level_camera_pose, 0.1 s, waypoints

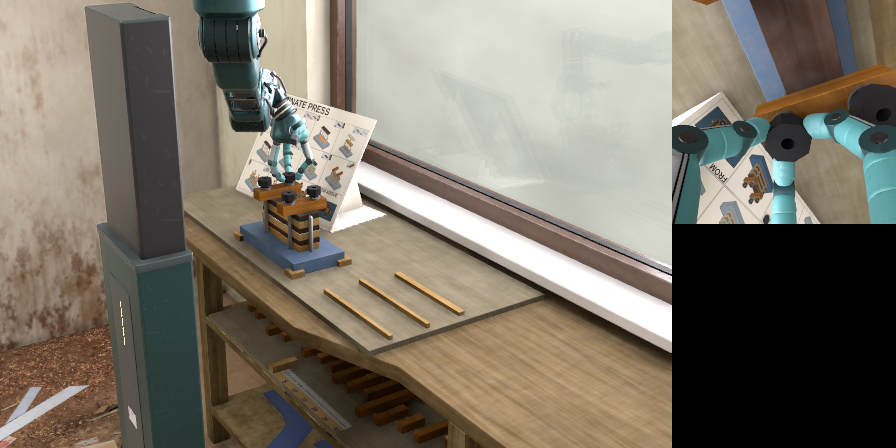R -121 731 2179, 0 100 0, -95 0 32, 28, tips 0 -21 150, 22 13 152, -17 10 150. Base. Camera 926, 0 37 93, 100 0 0
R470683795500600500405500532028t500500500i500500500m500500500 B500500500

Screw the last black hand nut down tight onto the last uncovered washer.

R469683794500600500412500547014t500527484i463479474m530481476
